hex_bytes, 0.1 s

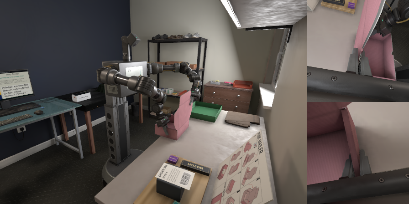R 106 576 1024, 36 90 -23, -52 0 -85, 10. L 292 395 1181, -42 59 -69, -85 0 52, 3. Base. Camera 1374, 0 31 95, 100 0 0

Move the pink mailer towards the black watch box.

7EB7FF82C800800800EC5800800800800800800FF1800800800
